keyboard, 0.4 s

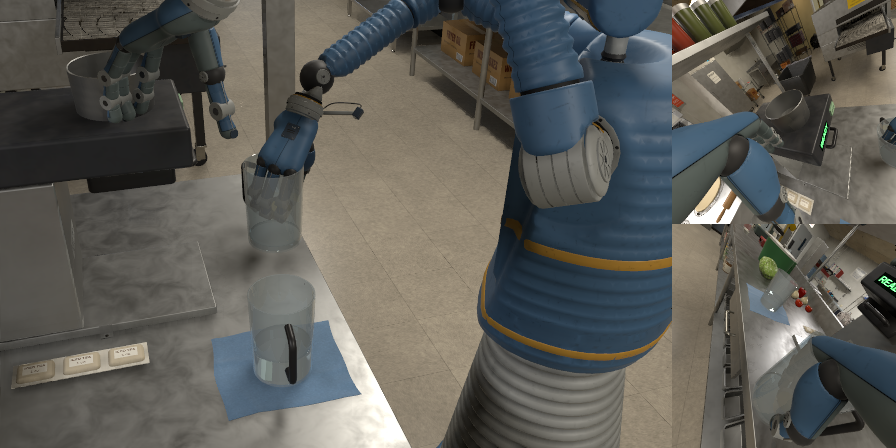R -104 847 1476, -15 99 6, -38 0 -93, 53, tips 26 34 197, 37 111 199, 7 115 200, -22 107 194. L -242 446 1066, 0 100 0, 89 0 -46, 154, tips 26 17 196, 37 -167 198, 7 -168 200, -22 -169 194. Camera 923, 1 52 85, 100 -2 0

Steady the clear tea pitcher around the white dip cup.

R> f8 x1
